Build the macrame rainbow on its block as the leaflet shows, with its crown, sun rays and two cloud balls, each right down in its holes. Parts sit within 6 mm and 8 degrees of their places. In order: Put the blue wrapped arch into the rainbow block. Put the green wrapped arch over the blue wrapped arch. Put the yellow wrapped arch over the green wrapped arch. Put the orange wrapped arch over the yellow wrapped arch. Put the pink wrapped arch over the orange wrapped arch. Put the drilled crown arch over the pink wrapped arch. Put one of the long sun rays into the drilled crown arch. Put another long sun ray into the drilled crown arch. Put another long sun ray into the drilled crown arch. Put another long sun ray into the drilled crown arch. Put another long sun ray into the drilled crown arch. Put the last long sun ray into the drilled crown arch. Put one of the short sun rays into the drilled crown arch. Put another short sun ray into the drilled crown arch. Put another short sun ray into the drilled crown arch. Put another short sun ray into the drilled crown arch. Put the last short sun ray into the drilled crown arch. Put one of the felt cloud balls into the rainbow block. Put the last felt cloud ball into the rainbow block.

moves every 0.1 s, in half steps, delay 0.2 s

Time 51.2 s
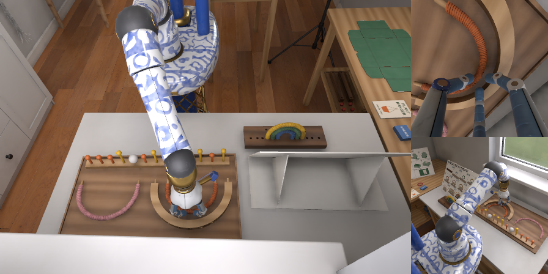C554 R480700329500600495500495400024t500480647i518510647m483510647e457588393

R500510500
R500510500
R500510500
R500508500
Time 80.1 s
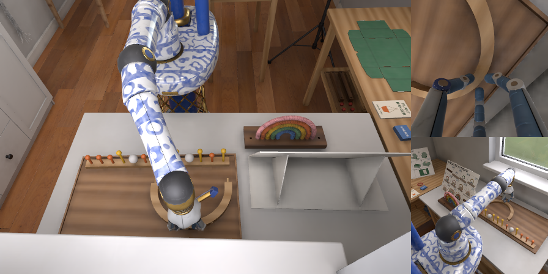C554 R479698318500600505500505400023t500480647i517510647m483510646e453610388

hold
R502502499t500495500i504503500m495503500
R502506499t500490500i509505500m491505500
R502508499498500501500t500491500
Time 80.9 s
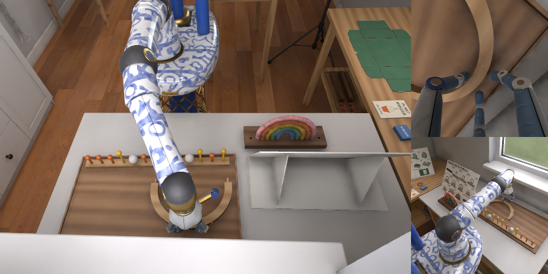C554 R480700317500600503500503400043t500470647i526515647m475514646e453611388

R500508500
R500508500
R500510500
R500510500
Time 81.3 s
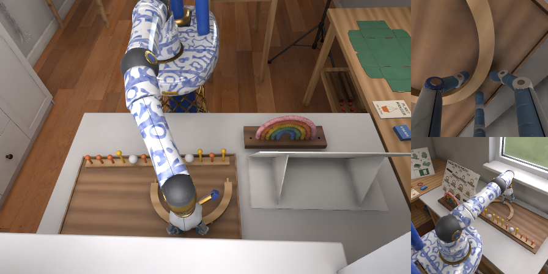C554 R480702317500600503500503400043t500470647i526515647m474515646e454612388

R500508500
R500508500
R500510500
R500510500
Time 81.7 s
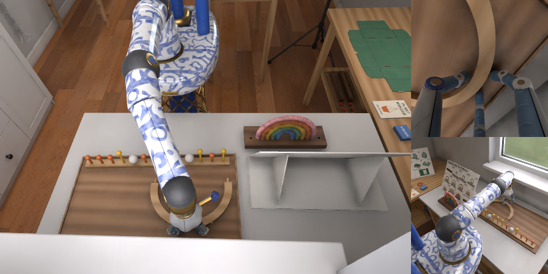C554 R480704317500600503500503400043t500470647i526515647m474515646e454614388

R500508500
R500498500
hold
hold
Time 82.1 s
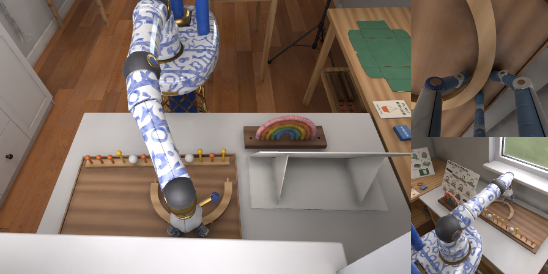C554 R480705317500600503500503400043t500470647i526514646m474515646e454615387

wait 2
R500500500
Rt500504500i496498500m503498500
R498498501t500505500m504498500
Rt500505500i495498500m504498500
R498498501t500505500i495498500m504498500
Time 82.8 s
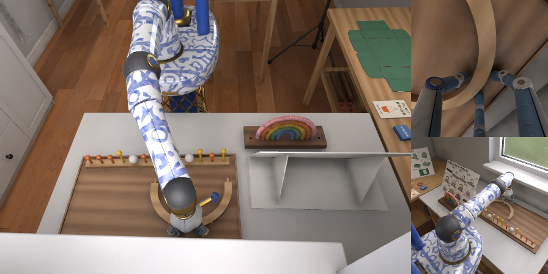C554 R480705317500600503500503400042t500471647i525514647m475515646e455615387

Rt500505500i496497500m504498500
Rt500500499i498498500m504498500
Rt500502499i498498499m501499500
Rt500509496i491494495m507495496
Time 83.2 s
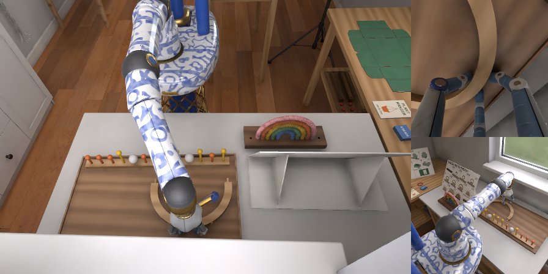C554 R479705317500600503500503400031t500477647i520512647m480513647e454614387

R500496500t500515495i484490492m513491493
R500484500t500517493i482488490m516489491
R500468503t500517493i488488493m512489493
R504446510i493488495m508489495
R507428520i496488496m504489496
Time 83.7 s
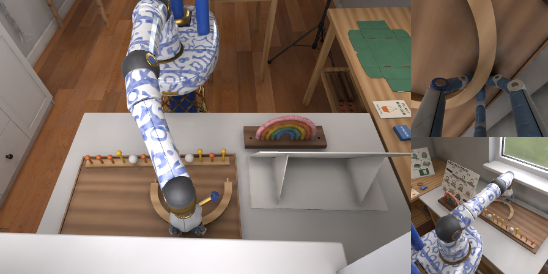C554 R479703317500600503500503400021t500477647i511511644m487511644e454613388

R516418539i497487496m504488496
R523416560
R528418571t500518492i498486496m502487496
R532424576e481412536
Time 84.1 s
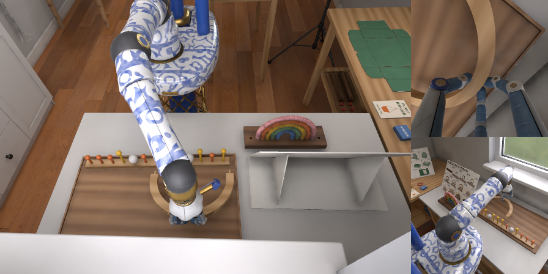C554 R481690322500600502500502400019t500476647i510511643m489511643e450599390

R533428577
R537432579499500498500t500519491i499486496m501487496
R541434584489500499500
R541436586479500500500i500486497m500487497
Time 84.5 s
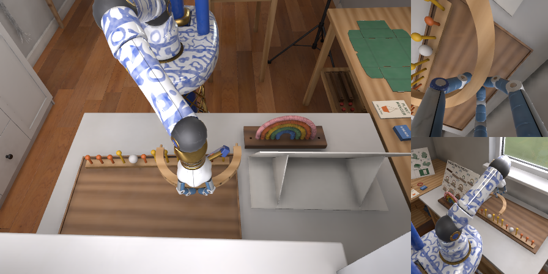C554 R488672339499600501500501400019t500476647i510510643m489510643e446573400

R542440588472500501500
R543444589467500499500i501486497m498487497
R546448590467500499500
R546450590467500499500e541432611
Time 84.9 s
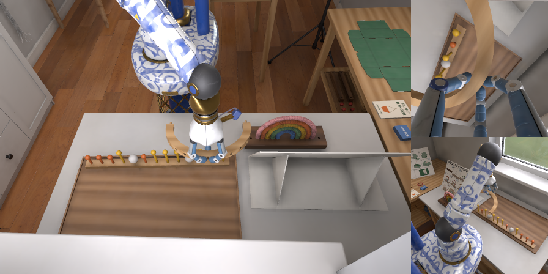C554 R496661354499599486500486401019t500475647i511509644m489509643e449556414

R549452590466500500500e542446609
R552454590466502500500
R556458589466502500500t500521490i501487497m499488498
R558464588466500500500
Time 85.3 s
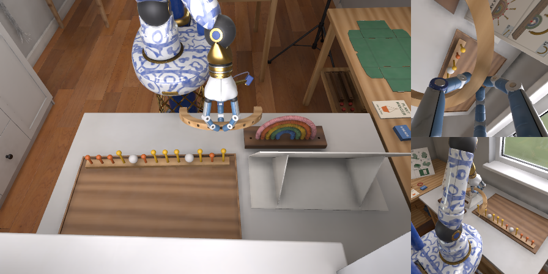C554 R506650372499592461500461408020t500475647i511509644m488509643e458541438

R561468588466500500500
R562472587466502500500
R568478584465502499500
R572486580465502499500
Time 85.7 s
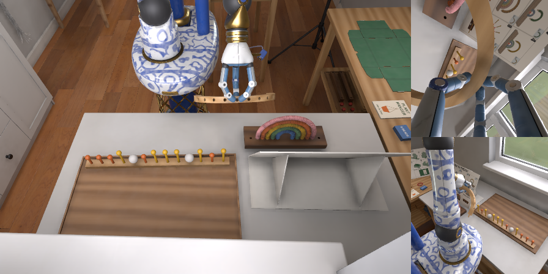C554 R518641390499578438500438422020t500475647i511509644m488509644e465536454

R580494576465502499500
R584504570463500500500
R588520556464500502500
R591536540464502502500
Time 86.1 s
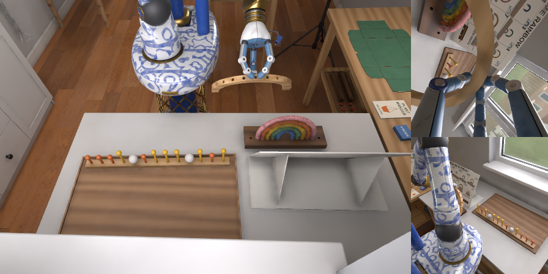C554 R533637407498559419499419441020t500475647i511509644m488508644e479541450

R588554513463502500500
R579566487463500500500
R562572459463500500500e597618495
R544570438466498500500
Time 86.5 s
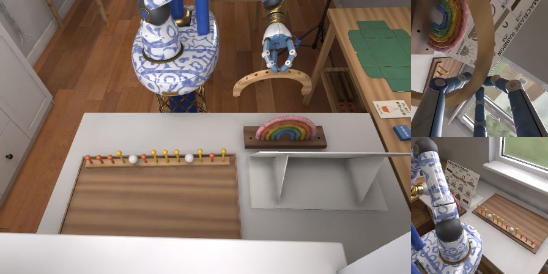C554 R553643415497536407499407464020t500475647i511509644m488508644e508559446

R524558426472498501500
R506540428482498500500
R500524445
R497514463498500501500
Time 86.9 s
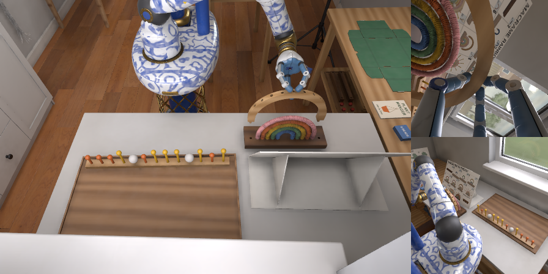C554 R563656404497512401500401488020t500475647i511509644m488508644e524581445

R497506481
R496502493
hold
hold
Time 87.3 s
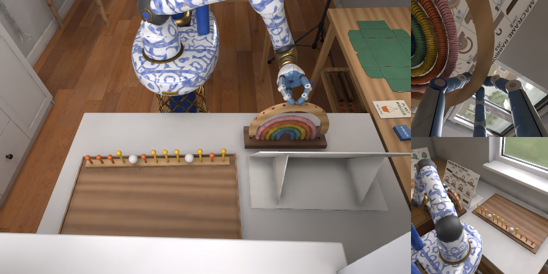C554 R564660397497508400500400492020t500475647i511509644m488508644e525585442

hold
R500504500498500501500
R498508501497502503500
R498508501
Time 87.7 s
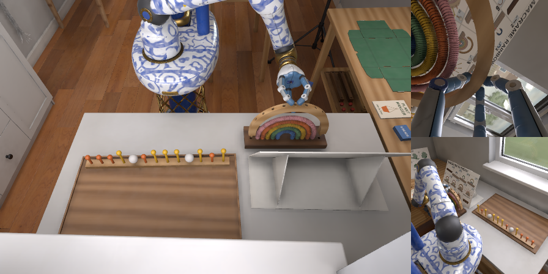C554 R563660396498508400500400492020t500475647i511509644m488508644e525586442

R498504501497502500500
hold
R501500502
hold
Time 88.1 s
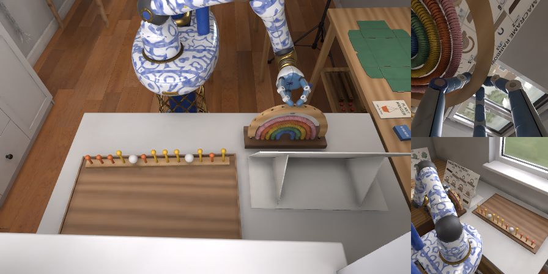C554 R563661396496506400501400494020t500475647i511509644m488508644e526587443

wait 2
R500500500
R499502498501500502500
R499504498
R500504500
R500506500
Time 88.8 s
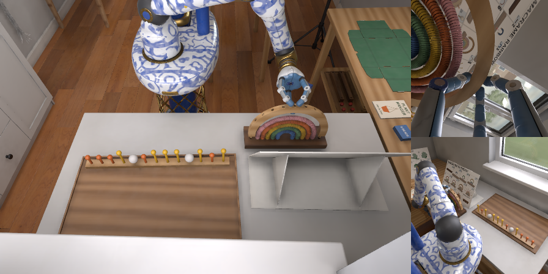C554 R563662396496506400501400494020t500475647i511509644m488508644e526588443

R498510501
R498512501
R500512500
hold
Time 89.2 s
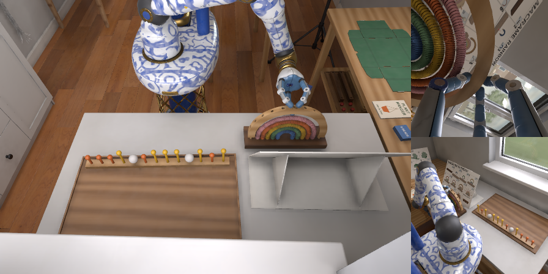C554 R563663396496507400501400493020t500475647i511509644m488508644e527589443

R500502500
hold
hold
R499500498504500499500t500515494i500492499m501493498
R499500498508500501500t500505499i500497500m500497500
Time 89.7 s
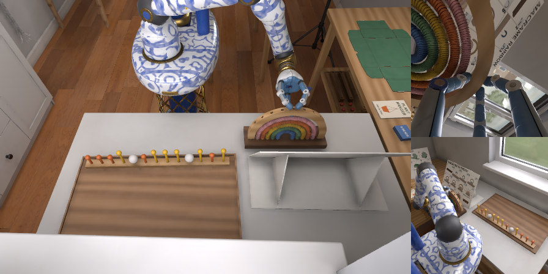C554 R563665396496507400501400493020t500475647i511509644m488509644e527591443

R499498498513500499500t500499500i501500500m499500500
R500498500518500500500t500498500m498500500
R499500498523500499500t500498500i503500500m497500500
R500502500526500499500t500497500i503500500m497500500
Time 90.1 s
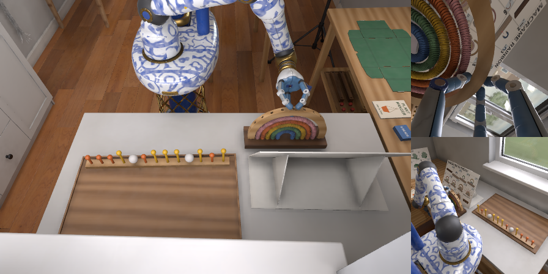C554 R563665396496512401501401488021t500475647i511510644m488510644e526588442

R502504499530500501500t500495500i503500500m497500500
R500506497530500501500i503500500
R500506497528500499500t500493501i503499500m497499500
R500508500526500499500t500491502i503498500
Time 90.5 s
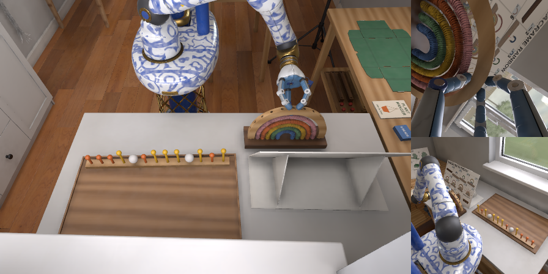C554 R563665396496529404501404471025t500476646i513512644m486512644e521581438

R500508500521500500500t500490502i503497500m498497500
R500508503516500500500t500489502i502496500m498496500
R501506504t500488503i502495500m499495500e492500488
R501498507t500499501i501498501m499499501
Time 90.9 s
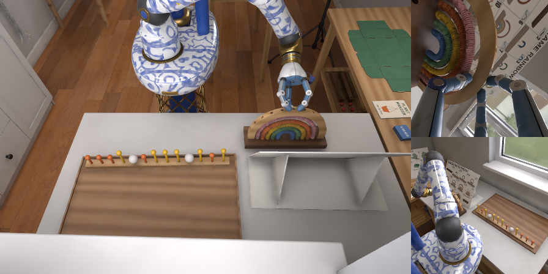C554 R563666396496545411500411455028t500476645i515514644m484514644e516576435

R499494514t500506500
R500486524t500507499m499499500
R496472541506504498500i500499500m500500499
R485460553510510494500t500503500i503502501m498501501
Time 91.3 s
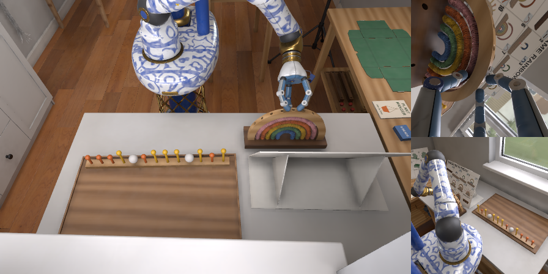C554 R563666398496548412500412452033t500468648i517511645m482511645e515575434

R460450548518516490500i504502501m497502501
R435444535521522487500t500501500i504502502m496502502
R412446515525526486500i503501501
R401452502527528485500
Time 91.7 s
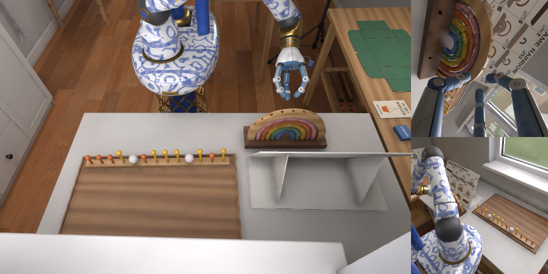C554 R559659408494555416493416446032t500473647i519512646m481512645e510567437

R394458491527528485500e389426504
R392466485527526485500i501500500
R391472478528526486500
R391476475526528488500
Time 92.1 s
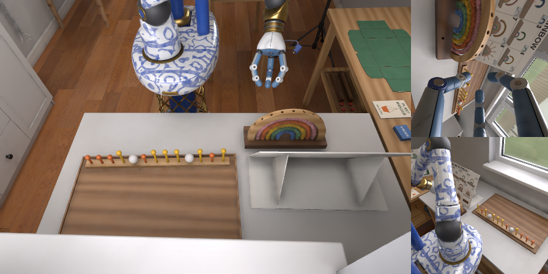C554 R539649410487570429473429435035t500473647i522513647m478513647e490550437

R390482471527528485500
R389486470527526485500
R387490468528526486500
R392494467527526485500
